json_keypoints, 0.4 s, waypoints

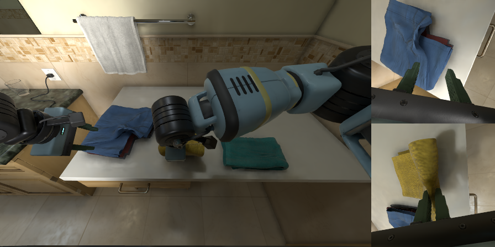R 445 25 906, 35 1 -94, -94 0 -35, 9. L 451 300 947, 48 -8 -88, -88 0 -48, 49. Base. Head 0 46. Camera 212 0 1259, 70 0 -72, 0 -100 0
{"right": {"points": [402.7, 24.4, 1018.4, 458.2, 25.3, 911.0, 431.3, 25.3, 900.9]}, "left": {"points": [394.1, 310.1, 1051.8, 420.6, 299.9, 930.2, 481.6, 300.0, 963.2]}, "base": [0.0, 0.0, 0.000], "head": [0.001, 0.798]}

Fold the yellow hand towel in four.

{"right": {"points": [370.1, 24.9, 984.5, 426.8, 24.6, 878.1, 404.2, 24.7, 868.8]}, "left": {"points": [394.1, 310.2, 1051.8, 420.6, 300.0, 930.2, 481.6, 300.1, 963.3]}}
